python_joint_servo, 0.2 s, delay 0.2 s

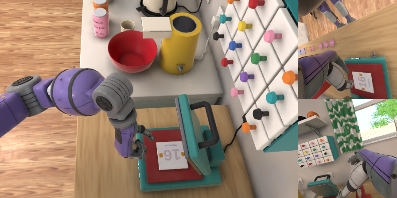R joints 110 36 -61 141 -144 87 -56, 436 35 377, 41 74 -53, 90 -27 33, 96, tips 15 -12 123, 21 106 124, 4 106 125, -13 107 122. L joints 63 56 -18 108 -101 99 62, 507 304 154, 74 4 -67, 52 58 62, 14, tips 15 -27 124, 15 -67 125, 7 -43 75, -10 -40 66. Torso joints 462. Camera 432 19 838, 12 53 -84, 99 -10 8
right.servo_j([1.922, 0.630, -1.062, 2.468, -2.512, 1.514, -0.982])
right.gripper.move(0.096)
right.move_thumb(0.015, -0.012, 0.123)
right.move_index(0.021, 0.106, 0.124)
right.move_middle(0.004, 0.106, 0.125)
right.move_ring(-0.013, 0.107, 0.122)
left.servo_j([1.107, 0.970, -0.320, 1.887, -1.765, 1.725, 1.077])
left.gripper.move(0.014)
left.move_thumb(0.015, -0.027, 0.124)
left.move_index(0.015, -0.067, 0.125)
left.move_middle(0.007, -0.043, 0.075)
left.move_ring(-0.010, -0.040, 0.066)
torso.move(0.462)

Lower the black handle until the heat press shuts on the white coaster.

left.servo_j([1.069, 0.968, -0.090, 1.858, -1.567, 1.632, 1.601])
left.move_middle(0.007, -0.043, 0.074)
